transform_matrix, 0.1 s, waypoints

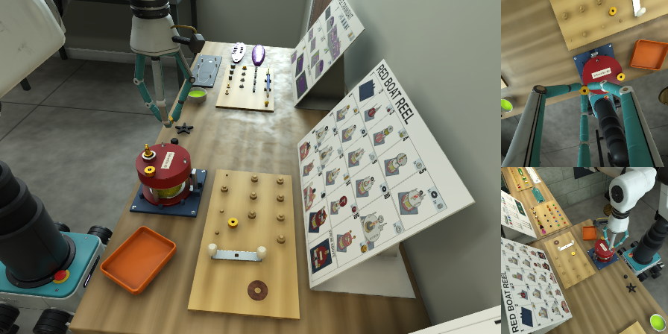R 473 45 167, 1 0 -100, -74 -67 -1, 14, tips 0 -13 199, 12 6 199, -13 7 199. Base. Camera 662 -470 530, -2 73 -68, 99 8 6
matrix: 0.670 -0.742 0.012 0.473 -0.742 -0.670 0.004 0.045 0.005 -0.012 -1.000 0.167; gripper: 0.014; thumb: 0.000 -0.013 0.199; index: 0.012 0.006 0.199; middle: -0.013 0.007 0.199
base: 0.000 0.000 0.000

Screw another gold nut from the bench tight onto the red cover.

matrix: 0.805 -0.593 -0.005 0.453 -0.593 -0.805 -0.001 0.038 -0.003 0.004 -1.000 0.157; gripper: 0.000; thumb: 0.000 -0.006 0.197; index: 0.002 0.001 0.196; middle: -0.002 0.001 0.195
